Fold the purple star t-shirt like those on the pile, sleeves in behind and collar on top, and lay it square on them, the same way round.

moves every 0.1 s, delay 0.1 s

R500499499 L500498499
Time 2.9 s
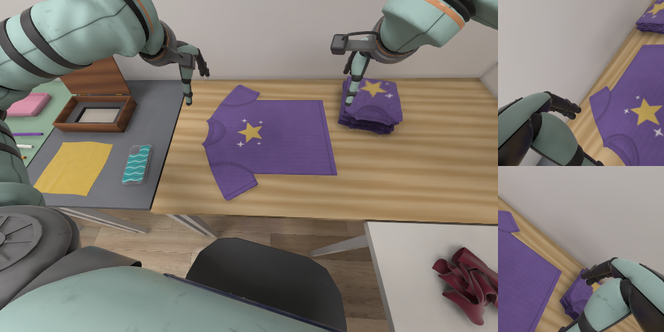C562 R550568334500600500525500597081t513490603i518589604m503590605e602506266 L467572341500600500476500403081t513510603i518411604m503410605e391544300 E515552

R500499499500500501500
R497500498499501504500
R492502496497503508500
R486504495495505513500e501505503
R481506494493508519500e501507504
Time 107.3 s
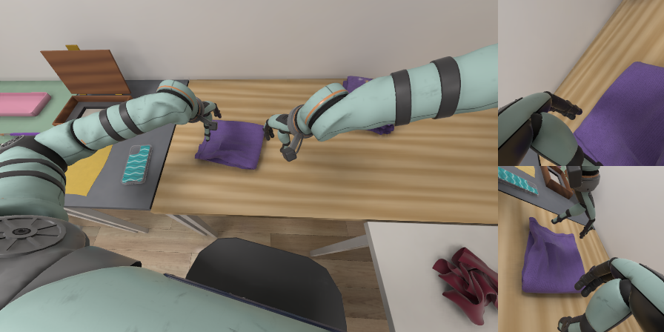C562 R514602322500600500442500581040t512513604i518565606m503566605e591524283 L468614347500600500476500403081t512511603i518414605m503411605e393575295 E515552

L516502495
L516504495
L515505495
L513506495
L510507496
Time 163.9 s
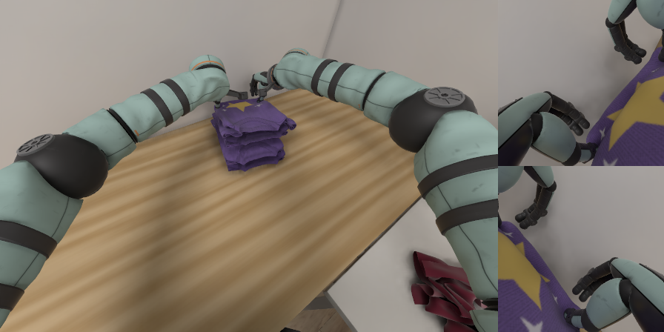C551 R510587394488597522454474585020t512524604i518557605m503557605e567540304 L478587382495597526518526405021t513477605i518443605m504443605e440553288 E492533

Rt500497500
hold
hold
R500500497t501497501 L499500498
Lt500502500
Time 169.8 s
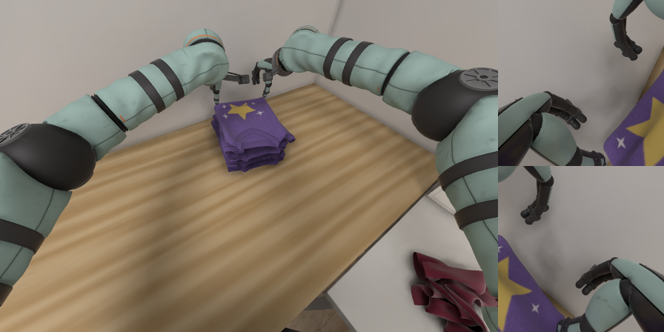C551 R512576391489597520453477586051t513508605i518571605m503571605e571532302 L478575378496597523519523405049t513491605i518429606m504429605e437549287 E492533

R510484489501500500500t500498500m500501500 L496485484501500500500e487494499
R511486489t500494500i500506500m500505500 L495487484t500506500i500494500m500494500e486495499
R512487488t500489500i500511500m500511500 L495488483t500511500i500489500m500489500
R512489488500500500500t500488499i500512499m500513500e513492493 L496488483t500513499m500487500
R512489488501500500500 L497489482i500493499
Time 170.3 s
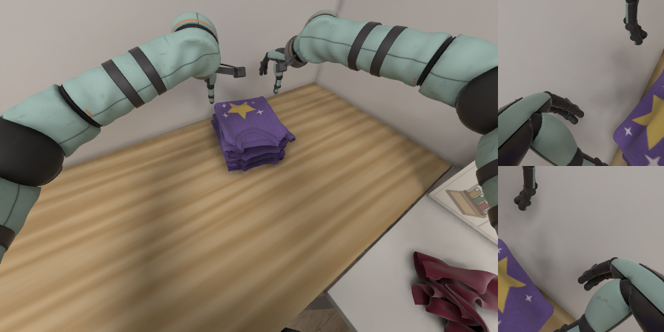C551 R519568385488597521454476585071t512498605i518582606m503581605e581527298 L476568370496597524518524405071t513502605i518418606m504419606e428546286 E492533

R512490487i500503499 L496490481500500500500
R513491486 L496491481
R513490486 L496491481
R513491486 L497491481
R514492485 L497491480500500501500
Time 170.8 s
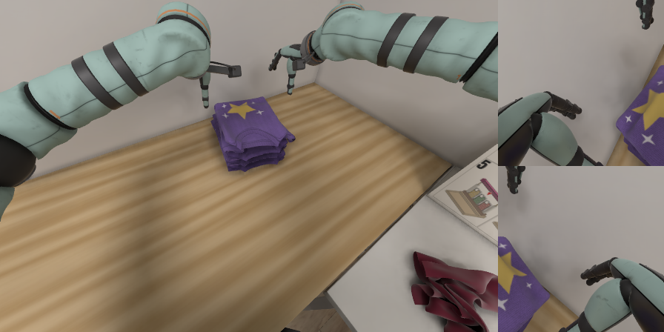C551 R526563379488597522454475585081t512490603i518589604m503589605e590522293 L474563361496597525518525405081t513511603i518413605m503410605e421545284 E492533

R514492485500500501500 L497492479
R514492485 L497493479500500500500
R514493484 L497493479
R514494483 L497494478
R515495484 L497495477
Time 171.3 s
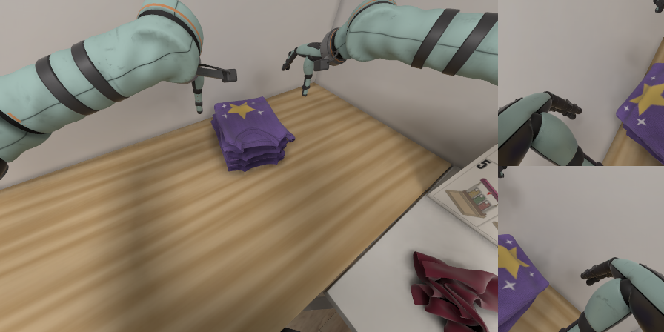C551 R534560372487597523454474585081t512490603i518589604m503589605e600520287 L473560350495597525518526405081t513511603i518413605m504410605e415543282 E492533

R514496484 L497496478
R513497485 L498497480
R510498488500500500500 L498497484500500500500
R507498491 L498498488
R503498494 L499499493
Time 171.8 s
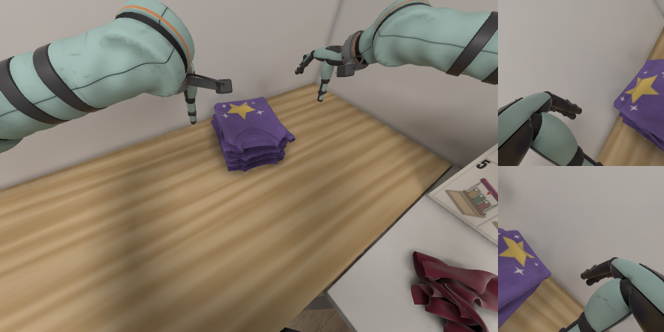C551 R541559364487596523454474585081t512490603i518589604m503589605e608520280 L472558340495597526518526405081t513511603i518413605m504410605e410541280 E492533

hold
R499499499
hold
hold
L499498498
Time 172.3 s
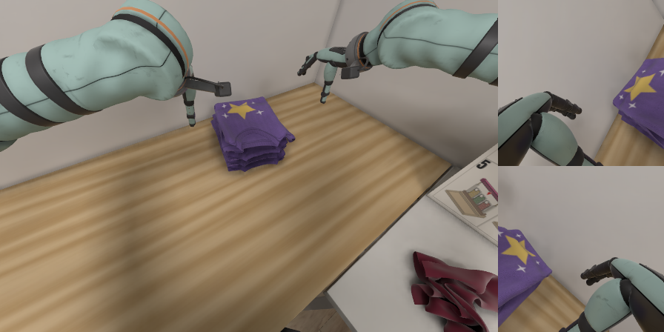C551 R542559363487597523454474585081t512490603i518589604m503589605e609520279 L472559338495597525518526405081t513511603i518413605m504410605e409541279 E492533

hold
hold
hold
hold
hold
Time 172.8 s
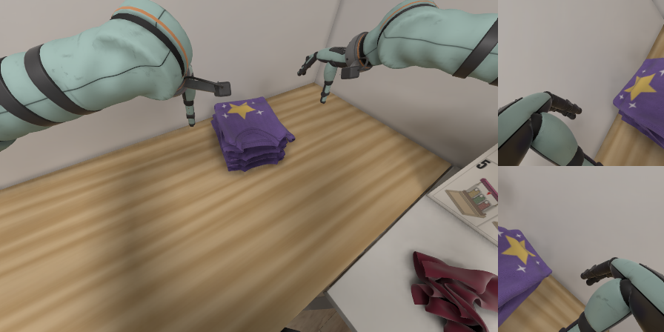C551 R542559363487597523454474585081t512490603i518589604m503589605e609520279 L471558338495597525518526405081t513511603i518413605m504410605e409541279 E492533

hold
hold
hold
hold
hold
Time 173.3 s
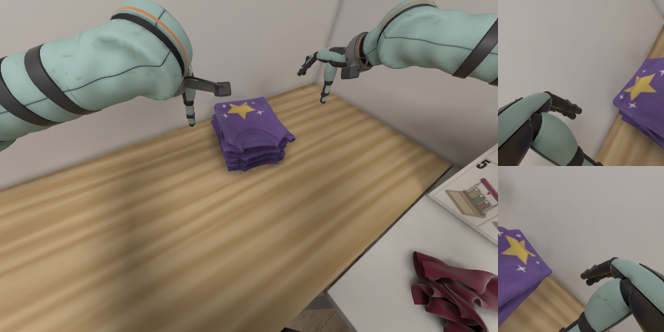C551 R542559363487597523454474585081t512490603i518589604m503589605e609520279 L471558338495597525518526405081t513511603i518413605m504410605e409541279 E492533

done
